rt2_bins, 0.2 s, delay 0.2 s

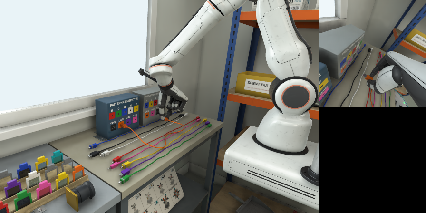R 546 -8 78, 16 -1 -99, -7 -100 -1, 1, tips 24 51 176, 23 83 178, 10 64 89, -15 61 79, -31 59 72. Base. Camera 6 783 427, 56 -77 -30, -79 -60 6

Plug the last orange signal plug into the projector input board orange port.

0 137 128 126 128 126 130 255 128 128 128 128 128 128 128 128 128 128 128 128 128 128 128 128 128 128
